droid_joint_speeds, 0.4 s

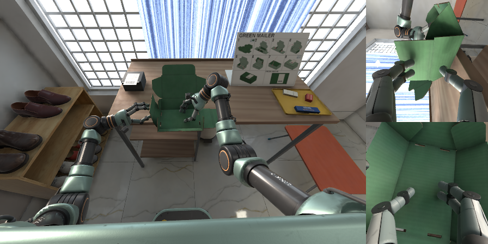R joints 40 -9 70 30 -107 2, 591 -27 803, -5 58 -81, 97 21 9, 46, tips 0 -34 146, 12 30 146, -12 29 146. L joints 15 20 82 105 -73 -83, 573 152 853, 34 -94 -3, 0 3 -100, 50, tips 0 34 145, 12 -33 147, -12 -33 147. Torso joints 586. Base. Head -2 52. Camera 126 -1 1341, 62 -2 -79, -3 -100 0

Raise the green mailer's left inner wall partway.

[0.00, 0.00, 0.01, 0.00, 0.00, 0.00, 0.57, 0.000, 0.003, 0.000, 0.000, 0.000, 0.000, 0.000, 0.003, 0.000, 0.10, -0.15, 0.13, -0.40, -0.01, 0.20, 0.60, 0.000, 0.000, 0.000, 0.000, -0.003, 0.001, 0.000, 0.000, 0.000, 0.000, 0.000, 0.000, 0.000, 0.00, 0.00]
